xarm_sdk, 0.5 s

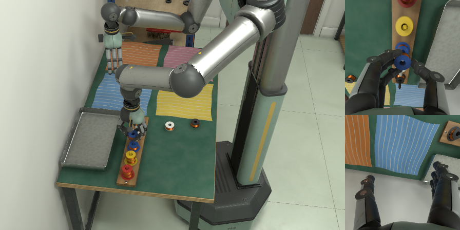R 543 -134 197, 0 0 -100, 0 100 0, 126, tips 0 -75 145, 23 74 147, 0 74 147, -23 74 147. L 499 213 99, -1 0 -100, 96 -27 0, 31, tips 0 25 145, 23 -10 146, 0 -24 147, -23 -5 146. Base. Camera 574 1286 1294, -15 -69 -71, -99 17 4
right.set_servo_cartesian([542.8, -134.0, 197.4, -179.9, -0.1, -180.0])
right.set_gripper_position(850)
right.move_thumb(0.0, -75.3, 145.1)
right.move_index(23.0, 73.6, 146.7)
right.move_middle(0.0, 73.6, 146.7)
right.move_ring(-23.0, 73.6, 146.7)
left.set_servo_cartesian([499.3, 212.6, 98.9, -179.8, 0.3, 74.6])
left.set_gripper_position(210)
left.move_thumb(0.0, 25.0, 144.8)
left.move_index(23.0, -10.0, 146.1)
left.move_middle(0.0, -23.8, 146.6)
left.move_ring(-23.0, -5.3, 145.5)
base.move(0.0, 0.0, 0.0)

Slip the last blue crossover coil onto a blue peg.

right.set_servo_cartesian([543.0, -134.1, 197.5, -179.9, -0.1, -180.0])
left.set_servo_cartesian([499.6, 213.7, 82.0, -179.8, 0.3, 74.6])
left.set_gripper_position(111)
left.move_thumb(0.0, 13.3, 141.6)
left.move_index(23.0, -6.1, 144.2)
left.move_middle(0.0, -13.9, 143.7)
left.move_ring(-23.0, -2.1, 144.0)
base.move(-0.1, 0.0, 0.0)
